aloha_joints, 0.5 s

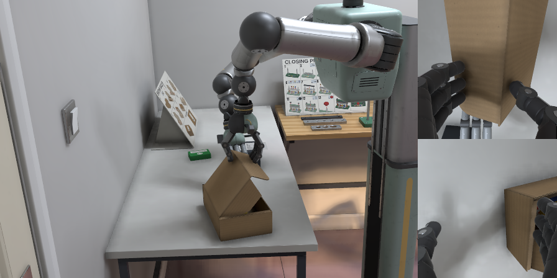R joints 59 47 -84 112 -61 -12 52, 416 -94 878, -3 41 -91, -6 91 41, 122, tips 0 -71 145, 23 69 147, 0 69 146, -23 69 147. L joints 105 17 -114 119 -67 1 11, 421 57 990, 5 2 -100, 100 4 6, 56, tips 0 38 145, 23 -36 147, 0 -36 146, -23 -36 147. Torso joints 822. Base. Camera 648 1521 1598, -8 -94 -34, -99 10 -6
[1.839, 0.300, -1.998, 2.073, -1.175, 0.010, 0.199, 0.44, 0.000, 0.038, 0.145, 0.023, -0.036, 0.147, 0.000, -0.036, 0.146, -0.023, -0.036, 0.147, 1.029, 0.818, -1.458, 1.958, -1.070, -0.206, 0.901, 0.97, 0.000, -0.071, 0.145, 0.023, 0.069, 0.147, 0.000, 0.069, 0.146, -0.023, 0.069, 0.147, 0.822, 0.000, 0.000, 0.000]

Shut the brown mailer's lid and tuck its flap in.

[1.838, 0.301, -1.999, 2.074, -1.173, 0.004, 0.198, 0.44, 0.000, 0.038, 0.145, 0.023, -0.036, 0.146, 0.000, -0.035, 0.146, -0.023, -0.036, 0.147, 1.032, 0.801, -1.459, 1.929, -1.071, -0.197, 0.884, 0.97, 0.000, -0.071, 0.145, 0.023, 0.069, 0.147, 0.000, 0.068, 0.147, -0.023, 0.069, 0.146, 0.822, 0.000, 0.000, 0.000]
